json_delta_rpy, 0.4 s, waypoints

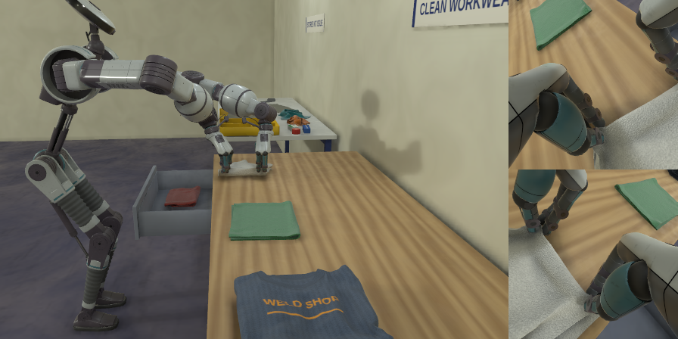R 683 -175 847, 3 21 -98, 45 -88 -18, 0, tips 21 46 154, 25 67 156, 6 64 154. L 846 -184 847, 0 21 -98, 5 98 21, 0, tips 22 -42 154, 33 -61 155, 7 -62 154. Base. Camera 662 -2091 1417, 8 95 -29, 100 -8 0

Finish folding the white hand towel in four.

{"right": {"position": {"x": -1.1, "y": -8.7, "z": -8.5}, "rotation": {"roll": 0.9, "pitch": 0.0, "yaw": 0.5}, "thumb": {"thumb_x": 4.2, "thumb_y": 29.9, "thumb_z": -11.5}, "index": {"index_x": 3.5, "index_y": -21.9, "index_z": -8.5}, "middle": {"middle_x": 0.5, "middle_y": -6.5, "middle_z": -3.4}}, "left": {"position": {"x": 0.1, "y": -8.6, "z": -7.4}, "rotation": {"roll": 0.7, "pitch": -0.5, "yaw": 0.0}, "thumb": {"thumb_x": 2.5, "thumb_y": -29.1, "thumb_z": -10.9}, "index": {"index_x": -4.0, "index_y": 17.1, "index_z": -7.8}, "middle": {"middle_x": -0.1, "middle_y": 8.0, "middle_z": -4.5}}, "base": {"forward": -0.1, "left": -0.1, "turn_left": 0.0}}
